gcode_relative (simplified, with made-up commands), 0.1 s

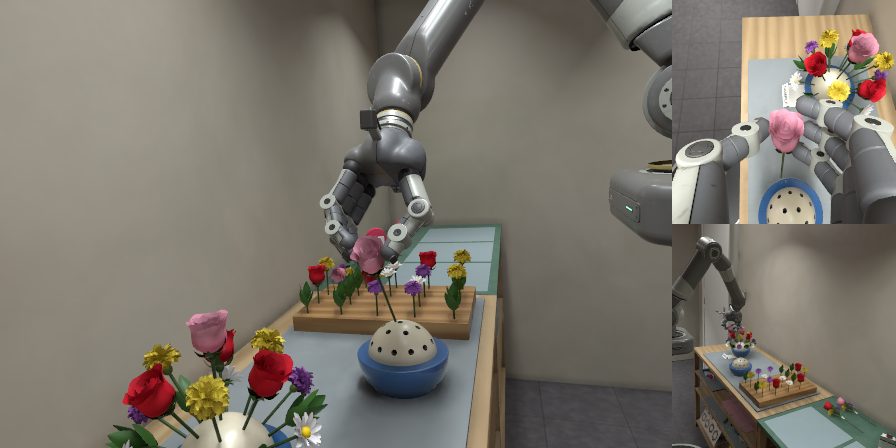R 494 263 295, 6 62 -79, 99 -10 -1, 33, tips 0 -27 175, 30 21 176, 0 30 178, -30 21 176. Base. Camera 321 837 426, 35 -92 -16, -94 -34 -9

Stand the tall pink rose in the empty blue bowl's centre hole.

G91 G1 X0.8 Y-19.1 Z4.1 A3.8 B0.1 C0.5 S18.6
